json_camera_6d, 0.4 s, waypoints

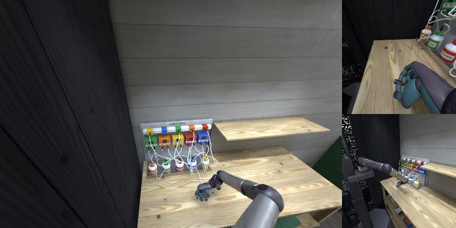R 219 629 833, -19 98 -5, -93 -17 32, 1, tips 18 35 106, 18 57 108, 6 45 63, -10 43 56, -22 41 51. Base. Camera 1011, 0 -88 -47
{"arm": {"position": [0.219, 0.629, 0.833], "rotation": [-0.306, -0.104, -0.946, -0.933, -0.166, 0.320], "gripper": 0.001, "thumb": [0.018, 0.035, 0.106], "index": [0.018, 0.057, 0.108], "middle": [0.006, 0.045, 0.063], "ring": [-0.010, 0.043, 0.056], "little": [-0.022, 0.041, 0.051]}, "base": [0.000, 0.000, 0.000]}

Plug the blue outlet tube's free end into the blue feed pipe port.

{"arm": {"position": [0.177, 0.545, 0.818], "rotation": [-0.570, -0.332, -0.752, -0.706, -0.270, 0.655], "gripper": 0.000, "thumb": [0.020, 0.054, 0.093], "index": [0.023, 0.038, 0.094], "middle": [0.006, 0.045, 0.063], "ring": [-0.010, 0.043, 0.056], "little": [-0.021, 0.041, 0.052]}, "base": [0.000, 0.000, 0.000]}
